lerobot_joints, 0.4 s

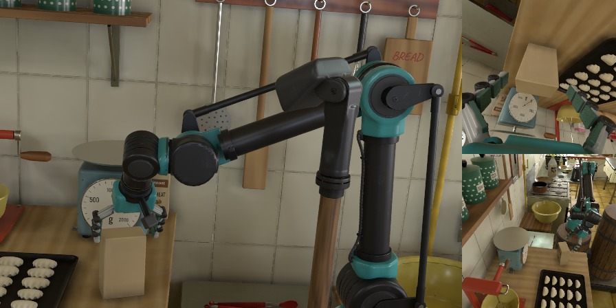R joints -93 5 113 -28 83 77, 301 499 1006, 45 14 -88, -31 95 0, 116. Camera -1050 367 1603, 96 -6 -28, -4 -100 7
{"j1.pos": -92.9, "j2.pos": 4.7, "j3.pos": 112.6, "j4.pos": -27.6, "j5.pos": 83.0, "j6.pos": 76.6, "grip.pos": 100}

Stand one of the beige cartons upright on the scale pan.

{"j1.pos": -89.4, "j2.pos": 8.8, "j3.pos": 119.6, "j4.pos": -27.7, "j5.pos": 81.3, "j6.pos": 73.5, "grip.pos": 72}
